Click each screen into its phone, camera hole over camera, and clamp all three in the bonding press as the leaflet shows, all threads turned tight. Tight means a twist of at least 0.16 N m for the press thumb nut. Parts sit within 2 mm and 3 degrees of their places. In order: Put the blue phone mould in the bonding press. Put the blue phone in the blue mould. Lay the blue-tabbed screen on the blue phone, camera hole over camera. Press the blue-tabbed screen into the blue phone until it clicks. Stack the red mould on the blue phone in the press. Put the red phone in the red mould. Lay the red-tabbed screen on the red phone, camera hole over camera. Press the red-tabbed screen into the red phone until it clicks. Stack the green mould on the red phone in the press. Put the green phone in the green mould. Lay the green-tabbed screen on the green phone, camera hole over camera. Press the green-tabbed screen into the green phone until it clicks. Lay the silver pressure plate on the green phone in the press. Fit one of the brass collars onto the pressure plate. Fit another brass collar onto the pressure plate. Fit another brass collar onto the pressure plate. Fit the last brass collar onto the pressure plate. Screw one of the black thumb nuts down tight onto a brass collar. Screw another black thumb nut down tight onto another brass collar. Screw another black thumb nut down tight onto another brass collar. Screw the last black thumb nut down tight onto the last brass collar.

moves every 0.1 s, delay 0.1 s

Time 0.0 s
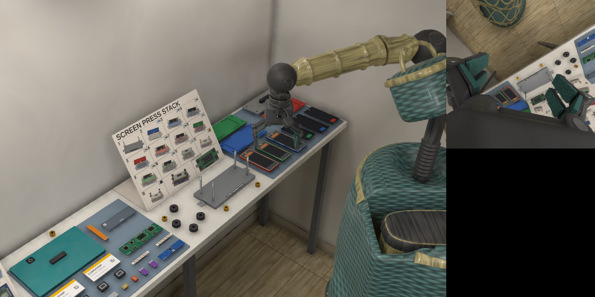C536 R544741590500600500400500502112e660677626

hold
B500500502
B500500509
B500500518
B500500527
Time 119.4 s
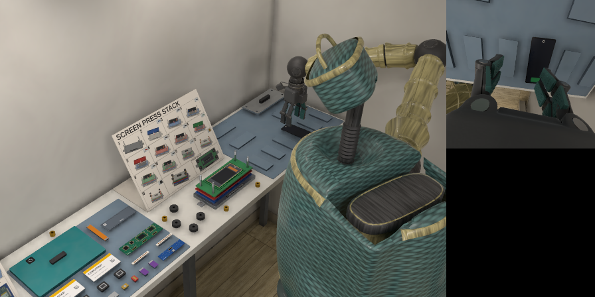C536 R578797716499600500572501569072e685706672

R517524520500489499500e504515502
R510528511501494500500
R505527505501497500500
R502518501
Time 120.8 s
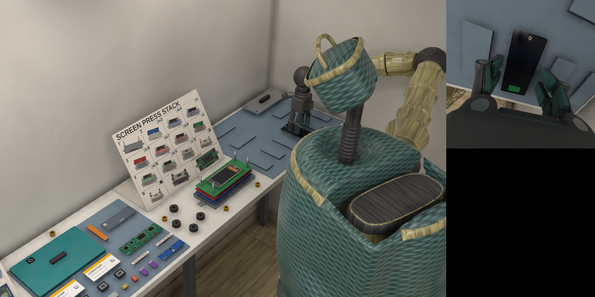C536 R585813724500600500561500579072e687714673

R498510500501500500500
R498509500
R499507499
R499504499
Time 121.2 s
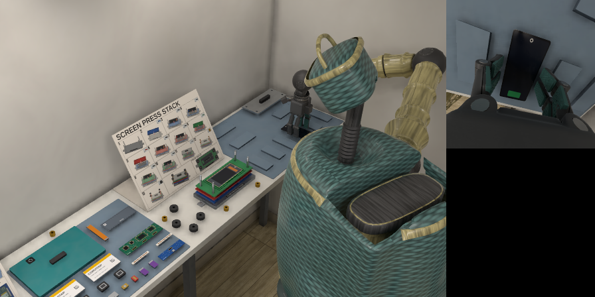C536 R585817724500600500561500579072e686715674

R499502500
hold
hold
R500499499500499501478
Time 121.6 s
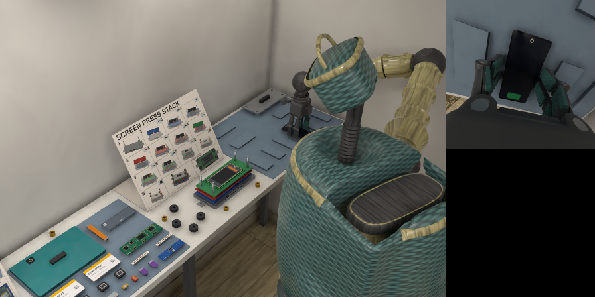C536 R585818724500600501561500579072e685715674

hold
R500499499500500500500
hold
hold
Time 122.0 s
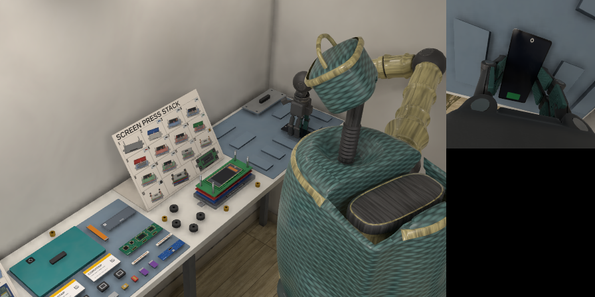C536 R585818724499600500561500579061e686715674

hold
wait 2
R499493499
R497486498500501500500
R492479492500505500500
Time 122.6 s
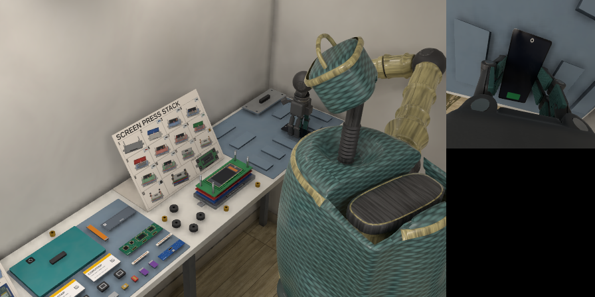C536 R585817724499600500561500579061e686715674

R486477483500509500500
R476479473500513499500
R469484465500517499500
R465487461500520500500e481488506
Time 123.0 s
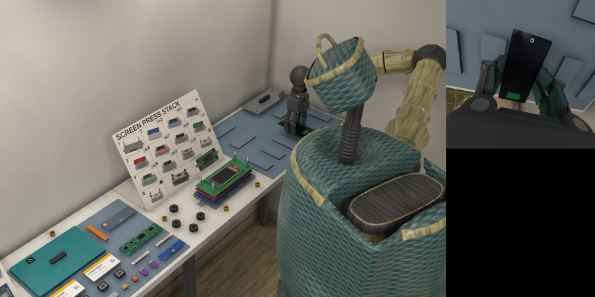C536 R579808717499600501571500571062e684710674

R464486460499521500500e480487506
R465486460499521500500e475484506
R464486460499521500500e472483506
R463486459500521500500e470483506
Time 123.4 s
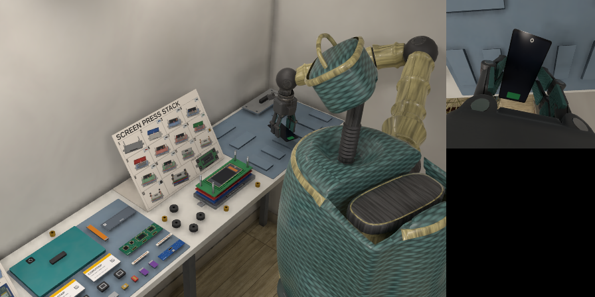C536 R564802700500600501589500546061e675704676

R463485459500521500500
R464485459500521501500
R464486460499521501500
R464486460499521500500
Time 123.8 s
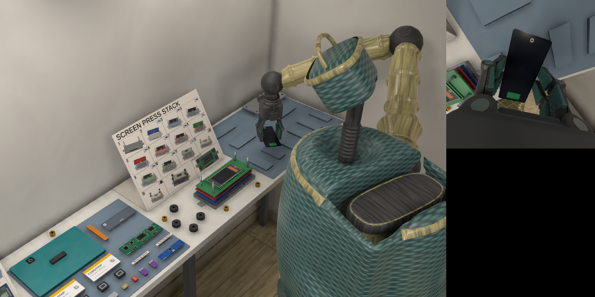C536 R548796682500600501599500515061e660695679

R464486460499521500500
R464486460500521500500e459481498
R464486460500521500500e459482497
R464486460500521501500e458481494
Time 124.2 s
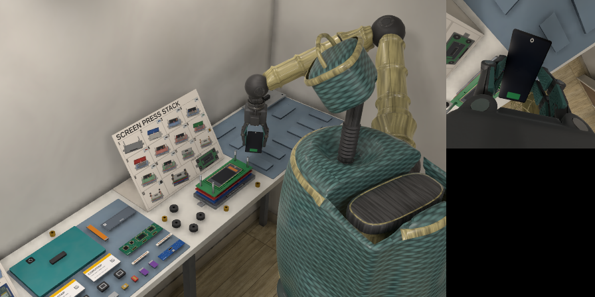C536 R531790663501600501598499480061e638684678

R464486460500521501500
R465488460499521500500
R466491462499520500500
R471501468500517501500
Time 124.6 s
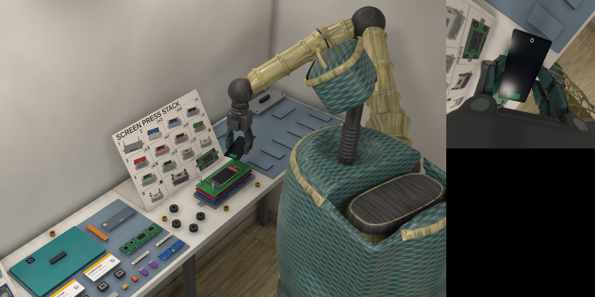C536 R515784645501600500587499450061e618675673

R477513475500513501500
R485524484499508501500e472508500
R492531492499505501500e479514504
R498533497e484516505
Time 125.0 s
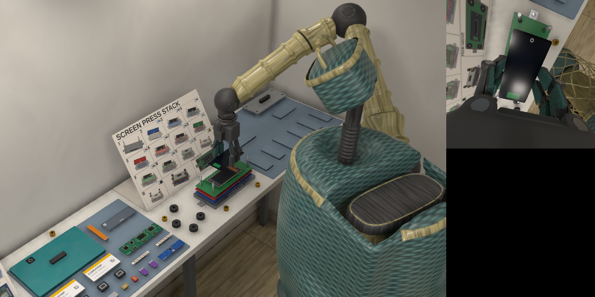C536 R507789636500600500577500436061e607675672

R500530499e488514505
R500521499e491510503
R500510499e495505501
R500503500e498502500
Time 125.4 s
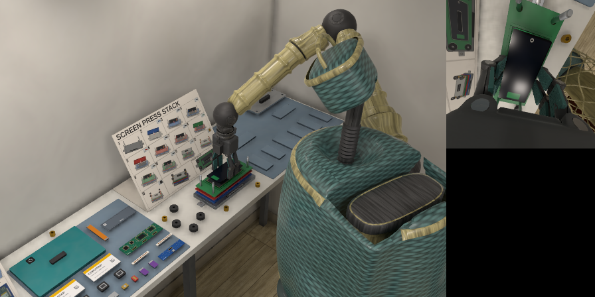C536 R506802635500600499576500435061e601680674

Re499501500
hold
R500500500
hold
hold
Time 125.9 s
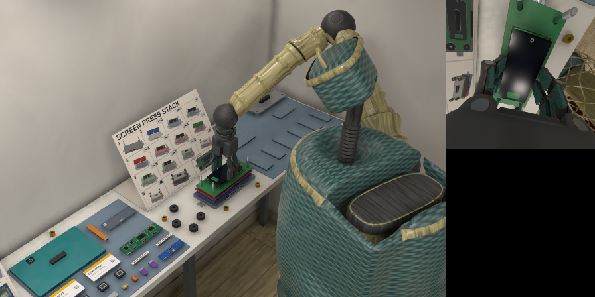C536 R506803635500600499576500435061e601681674

hold
R500502500
R500505500
R500505499
R500504499
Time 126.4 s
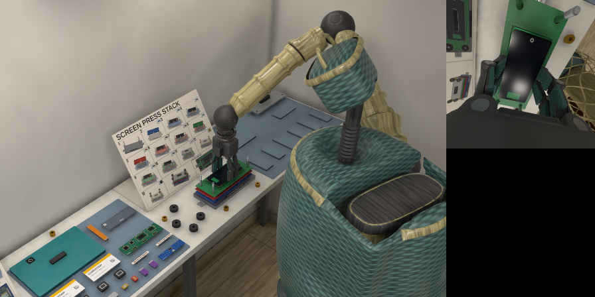C536 R506804635500600499576500435061e600681674

hold
hold
hold
R500500500500500500510
R500500500500500500506
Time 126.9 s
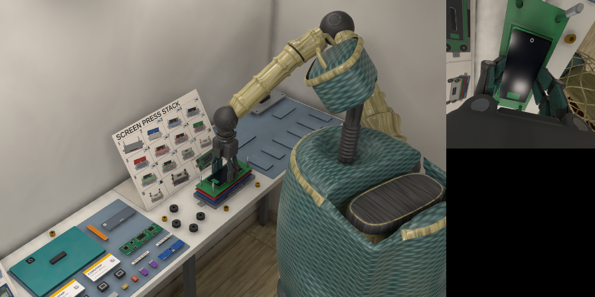C536 R506805635500600499576500435061e600682674

hold
hold
hold
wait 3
R500497500
